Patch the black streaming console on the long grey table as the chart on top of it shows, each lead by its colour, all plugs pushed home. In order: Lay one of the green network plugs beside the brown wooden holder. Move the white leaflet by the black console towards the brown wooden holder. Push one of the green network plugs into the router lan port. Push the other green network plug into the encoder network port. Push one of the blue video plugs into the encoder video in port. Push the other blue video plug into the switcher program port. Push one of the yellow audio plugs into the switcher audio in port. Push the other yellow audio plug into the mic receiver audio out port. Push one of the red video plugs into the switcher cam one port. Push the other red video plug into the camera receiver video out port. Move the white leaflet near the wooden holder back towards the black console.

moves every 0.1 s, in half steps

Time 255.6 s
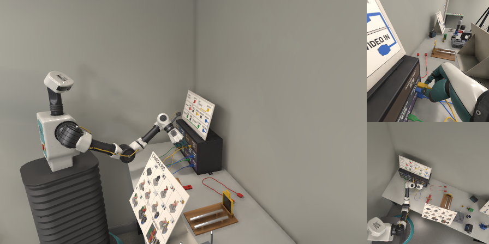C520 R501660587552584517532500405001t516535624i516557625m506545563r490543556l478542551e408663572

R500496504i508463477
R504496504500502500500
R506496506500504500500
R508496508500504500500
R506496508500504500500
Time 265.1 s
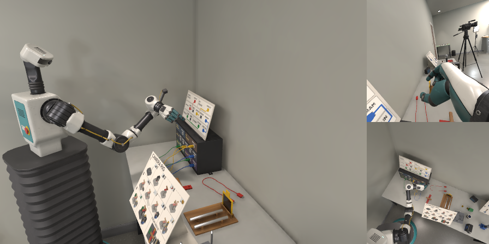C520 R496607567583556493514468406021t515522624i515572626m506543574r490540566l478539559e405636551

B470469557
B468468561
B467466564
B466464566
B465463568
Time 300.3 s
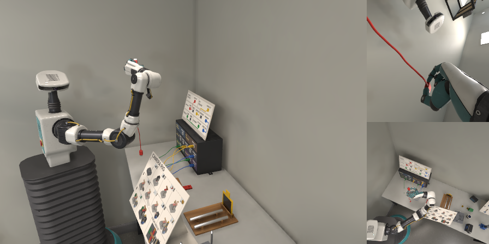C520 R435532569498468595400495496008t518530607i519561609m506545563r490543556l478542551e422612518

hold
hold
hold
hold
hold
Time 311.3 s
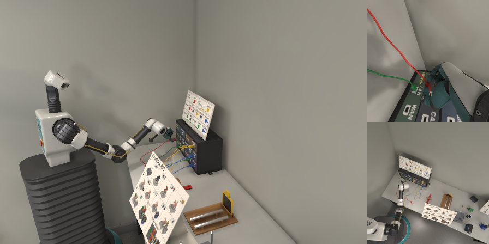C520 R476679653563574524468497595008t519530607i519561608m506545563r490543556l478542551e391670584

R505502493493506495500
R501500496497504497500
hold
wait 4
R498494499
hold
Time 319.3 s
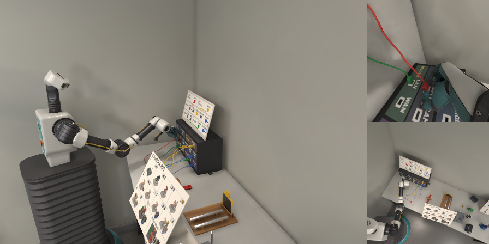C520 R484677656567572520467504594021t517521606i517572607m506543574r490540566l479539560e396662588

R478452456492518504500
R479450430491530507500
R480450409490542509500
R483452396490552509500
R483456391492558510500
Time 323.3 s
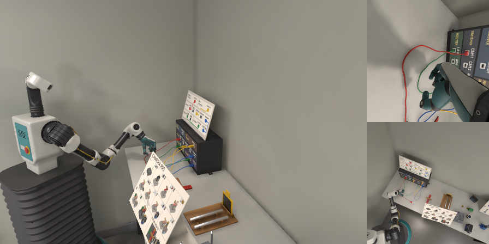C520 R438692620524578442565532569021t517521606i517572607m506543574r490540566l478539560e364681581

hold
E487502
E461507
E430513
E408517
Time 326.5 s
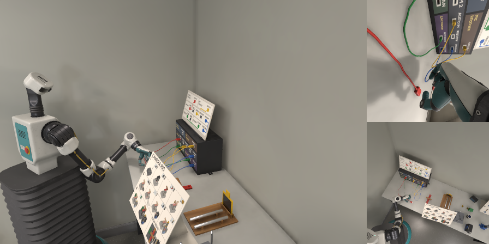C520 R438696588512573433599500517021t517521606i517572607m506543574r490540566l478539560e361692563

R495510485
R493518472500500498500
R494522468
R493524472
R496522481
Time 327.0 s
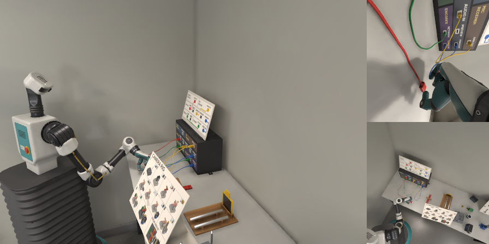C520 R437701581512573433599499517021t517521606i517572607m506543574r490540566l478539560e359695555

R496518491
R496518497
R498512500
R498508500
R498502500
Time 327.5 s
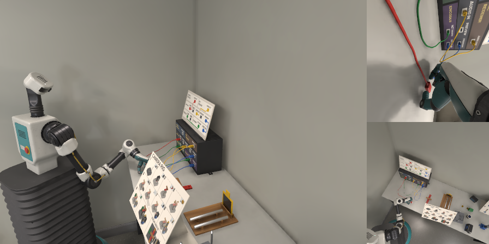C520 R437705581512573433599499517021t517521606i517572607m506543574r490540566l478539560e358695553

hold
hold
Rt500505500i500495500
hold
Ri501495500
Ri501495500
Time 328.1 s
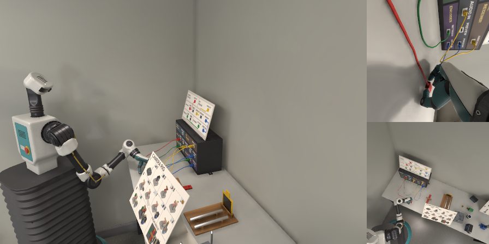C520 R437706581512573433599499517014t517526606i517567608m506543574r490540566l478539560e358695553

Rt501501500i501495500
Rt500502500i500495500
Rt500503500i500495500
Rt500504500i500495500
Rt500501499i500498499
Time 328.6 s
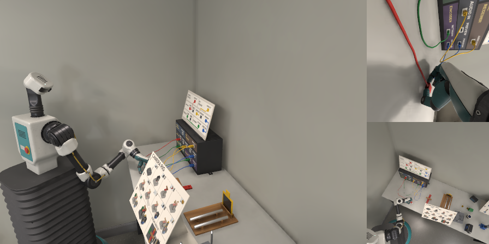C520 R437706581512573433599499517009t517528607i518561608m506543574r490540566l478539560e358695553

Rt501506497i501495496m500500498r500500498l500500498
Rt501510495i502491494m500500497r500500497l501500497
Rt501511495i502490494m500500497r500500497
Rt501511495i503487494m500500497r500500497l501501497
Rm500500497r500500497
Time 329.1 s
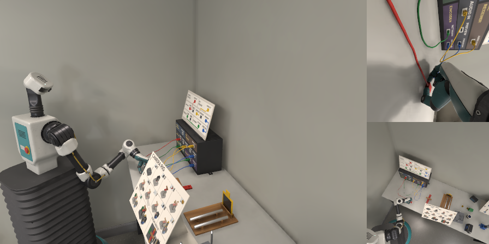C520 R437706581512573433599499517007t518530606i519562608m506544569r490540562l479540556e358695553

Rm500500497r500500497l500500498
Rm500500497r500500497l500500498
hold
R498498500t501512494i501485492m500500497r500501497l500501498
R498486500t501516492i501482489l500501498
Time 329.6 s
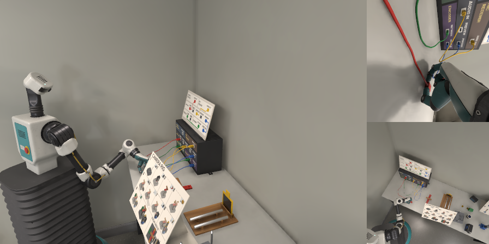C520 R437705580513573433599498517007t518531607i524561608m506544565r490541558l478541553e358695553

R500474502500498500500t501517491i499481488m500501498
R509450506502494500500t502517490m500501498r500501499l500501499
R518430510504486501500l500501499
R531416517506472501500t503517490m500501499r500501499
R542410523506460499500r499501499
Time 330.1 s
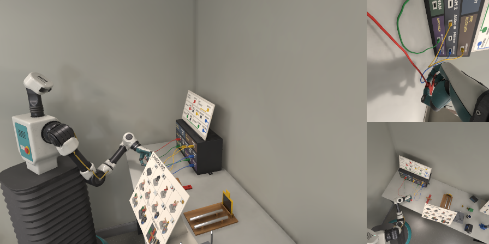C520 R442690583521575438595499531008t518531607i520562609m506545562r490542556l478542551e363693555

R549408528507452497500
R550412535505448495500
R548426543501446494500
R545442550496446497500
R545462558491446502500
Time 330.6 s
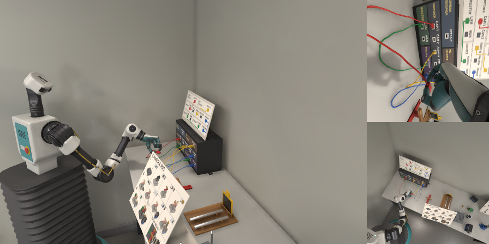C520 R456672595548575454571497570008t518531607i520562609m506545562r489542556l478542551e377687555

R546482565489448506500
R545496570488448510500
R544502572488446510500
R544500574490444508500
R542498576494444507500
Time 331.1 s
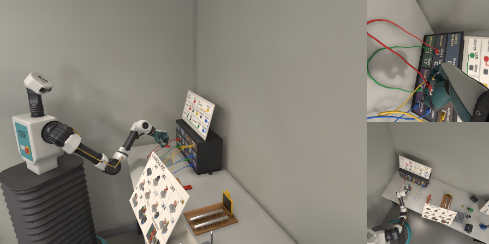C520 R469672614560575472531510594008t518531607i520562609m506545562r489542556l478542551e387678561

R538492573499444506500
R536486573502444502500
R533478570506446499500
R529474567511450498500
R524470560515454497500
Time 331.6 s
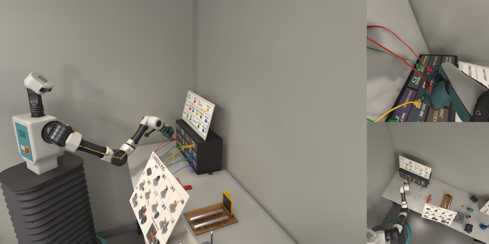C520 R479668633566575504485507599008t518531607i520562609m506545562r489542556l478542551e397666566

R519470549515462497500
R512476533513474497500
R506482522509484498500
R500490510
R500492502502498500500
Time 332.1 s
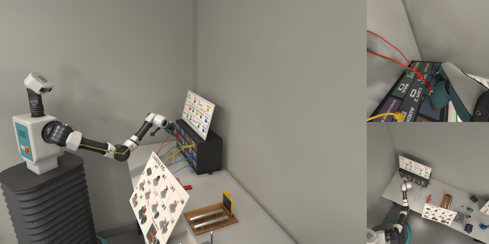C520 R481663641565573521469501595008t518531607i520562609m506545562r489542556l478542551e401659568

hold
hold
hold
R502496500
R507496504500498500500
R515494505500498502500
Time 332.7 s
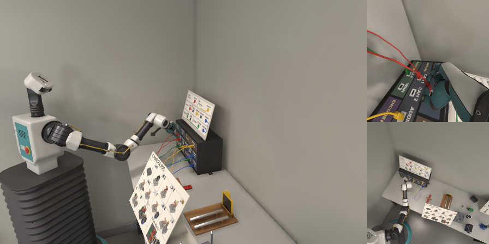C520 R483663641565573522468500595008t518531607i520562609m506545562r489542556l478542551e402658568

R519494506498498502500t503517490i502481487r500501500
R518492504498498502500
R513494505
R510496502
R504496503
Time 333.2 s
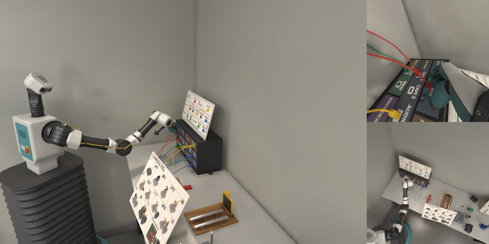C520 R487663643563575522467501594008t520530607i519562608m506545562r490543556l478542551e404652571

R502496500
hold
hold
R498496498
R496496497
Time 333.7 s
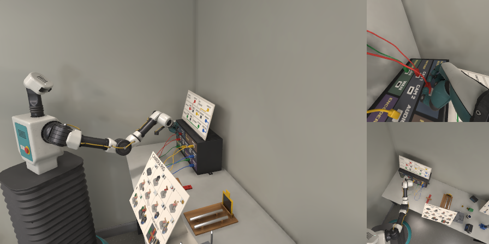C520 R487663643563574522467501594008t520530607i519562608m506545562r490543556l478542551e404652572

R493498496
R489496496
R488496498
hold
hold
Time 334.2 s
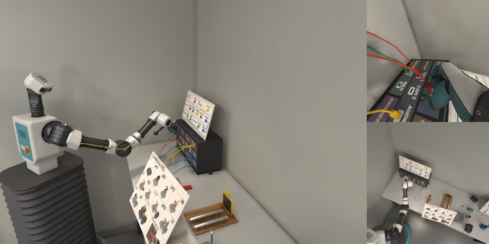C520 R486663642563574522467501594008t520530607i519561608m506545562r490543556l478542551e403653571

hold
R496496499498498500500
R496494501494494499500
R498494502494492499500
R498494502494494499500t500517491
R498496500496496499500
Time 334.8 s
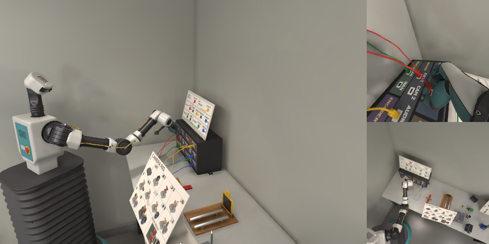C520 R486663642563575521463504593008t520530607i519561608m506545562r490543556l478542551e404651572

hold
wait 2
R496496497
hold
R498496498
hold
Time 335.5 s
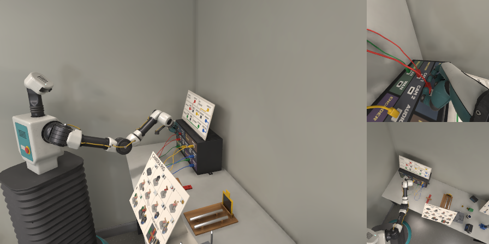C520 R486663642563575521462505592008t520530607i519561608m506545562r490543556l478542551e404650572

R502496498
R504496501
R504496501
R502496502
hold
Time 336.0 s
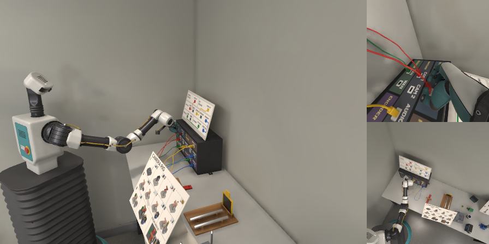C520 R487663643563575521462505592008t520530607i519561608m506545562r490543556l478542551e404649573

hold
R500496500
hold
Rt500519489i504479486
Rt500520489i504478485
Rt500521488
R502494500
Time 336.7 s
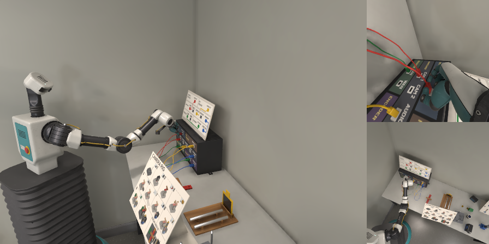C520 R487663643563575521462505592008t520530607i518561608m506545562r490543556l478542551e404649573

R504494501
R506494501
R506496501
hold
hold
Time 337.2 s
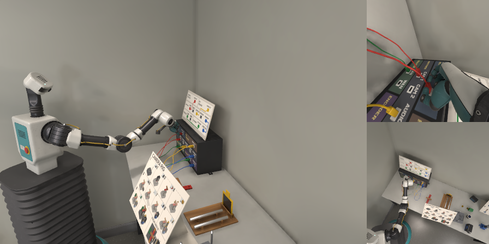C520 R488663643562575521462505592008t520530607i518561608m506545562r490543556l478542551e404648574

R510494502
R514494503
R516494503
R516496503
R514496503
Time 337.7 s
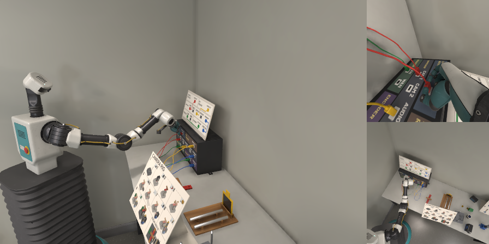C520 R490663643563575522462505592008t521530607i518561608m506545562r490543556l478542551e405645575

hold
Rt497521489
hold
hold
R502496498
R498496498
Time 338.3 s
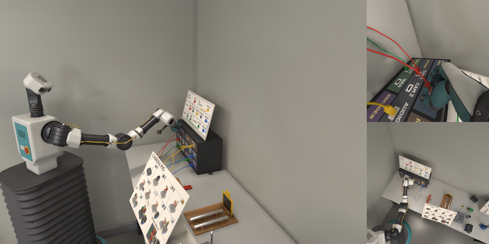C520 R490663643563575521462505592008t521530607i518561608m506545562r490543556l478542551e405645575

R493496496
R491496494
R491496494
hold
Rt499521488i505478484
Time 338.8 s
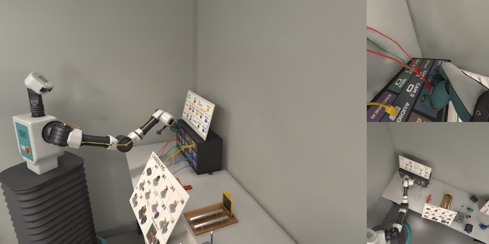C520 R489663643563575521462505593008t518530607i518561609m506545562r490543556l478542551e405647574

hold
R494494499
R498494500
R504494503
R507494504
R511494504
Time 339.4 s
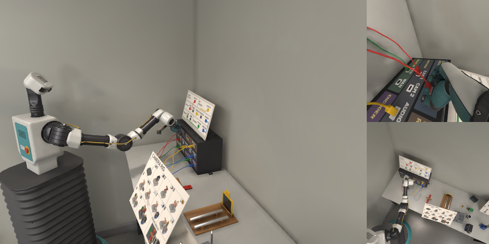C520 R489663643562575521462505592008t518530607i518562608m506545562r490543556l478542551e405645575

hold
R508494502
R502496498
R498496498
R498494498
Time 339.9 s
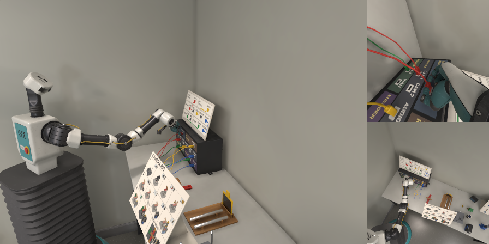C520 R490663643563575521462505592008t519530607i518562608m506545562r490543556l478542551e405645575

R498494498
hold
hold
R496494499
hold
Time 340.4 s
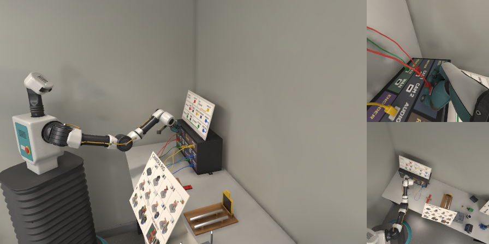C520 R490663643563575521462505593008t519530607i518561608m506545562r490543556l478542551e405646574

hold
hold
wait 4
Rt498515493i503483490
Rt499505498i501494498
Rt500499500i499501500
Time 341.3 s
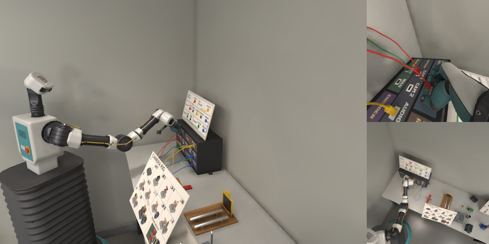C520 R490663643563575521463505593008t519530607i520561609m506545562r490543556l478542551e405646574

Rt500496500i498504500
Rt499494500i498507500m500500501
R496498499t498491500i498511499m500499505r500500503l500500503
Rt499495500i499507499m500499506r500499504l501498505
Rt499499499i500503499m500500506r500498507l501497506
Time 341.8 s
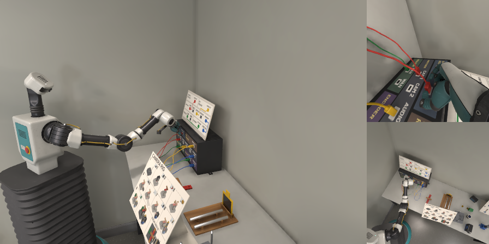C520 R490663643563575521462505592022t518521607i517572608m506544567r490542559l478541554e405646574

Rm500500506l500499503
Ri500499500m500499505r500500503l500500502
R496494499r500500502l500500502
R493486496l501499502
R487474493m500500501
